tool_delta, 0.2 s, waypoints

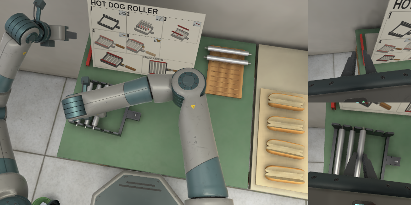R -217 1017 302, 8 95 30, 97 0 -25, 21. L -324 897 543, 22 87 45, 97 -17 -15, 23. Base. Camera 1911, -1 96 30, 100 1 0

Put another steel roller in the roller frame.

R495499513500500500490 L500500500 B500500500
